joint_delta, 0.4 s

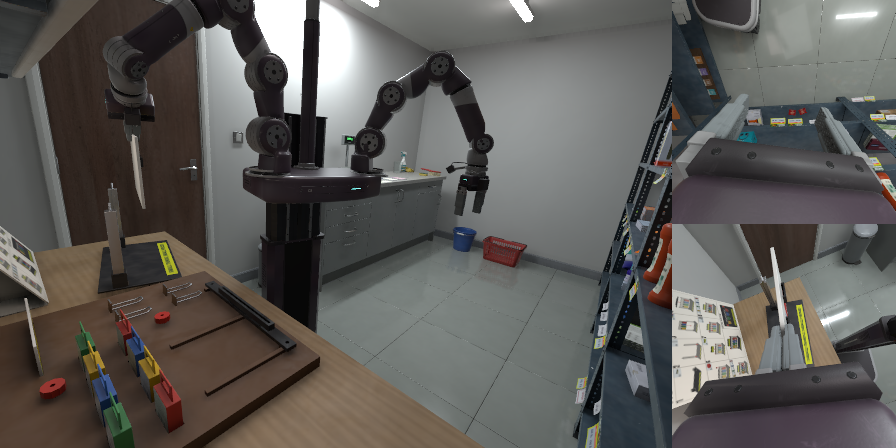R joints 87 3 17 112 127 -62 123, -84 -511 408, -70 -2 -71, -3 100 0, 6. L joints 43 21 24 106 0 30 -43, 320 432 227, 0 0 -100, 0 100 0, 94. Torso joints 866. Base. Camera 911 -518 438, -79 54 -28, 55 83 7

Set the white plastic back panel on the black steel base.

R494499500501501495503494 L498505499495499503503500 B435490501
